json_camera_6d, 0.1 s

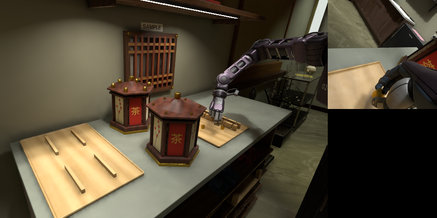R 254 62 914, -7 93 37, -31 34 -89, 11, tips 13 29 104, 20 53 105, 5 52 105, -8 33 52, -17 33 47. Base. Camera 446, 6 -93 -37
{"arm": {"position": [0.254, 0.062, 0.914], "rotation": [0.949, 0.175, -0.264, -0.309, 0.336, -0.890], "gripper": 0.011, "thumb": [0.013, 0.029, 0.104], "index": [0.020, 0.053, 0.105], "middle": [0.005, 0.052, 0.105], "ring": [-0.008, 0.033, 0.052], "little": [-0.017, 0.033, 0.047]}, "base": [0.000, 0.000, 0.000]}

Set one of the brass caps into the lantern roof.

{"arm": {"position": [0.230, 0.026, 0.888], "rotation": [0.938, 0.178, -0.298, -0.342, 0.328, -0.881], "gripper": 0.000, "thumb": [0.014, 0.040, 0.101], "index": [0.019, 0.048, 0.104], "middle": [0.005, 0.046, 0.102], "ring": [-0.008, 0.034, 0.051], "little": [-0.017, 0.033, 0.046]}, "base": [0.000, 0.000, 0.000]}
